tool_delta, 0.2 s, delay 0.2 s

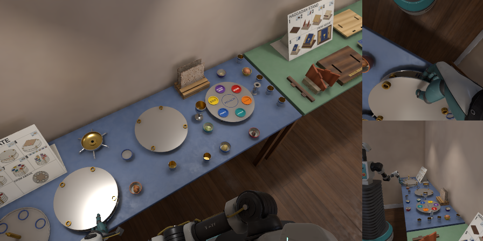R -333 1209 233, -35 44 83, 18 90 -40, 23, tips 15 28 124, 21 66 125, 4 66 126, -12 67 122, -27 68 109. Base. Camera 1268, 2 85 53, 100 -2 0

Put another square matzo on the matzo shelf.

R499505485494499500501t500500500i500500500m500500500r499501500l500500500 B500500500
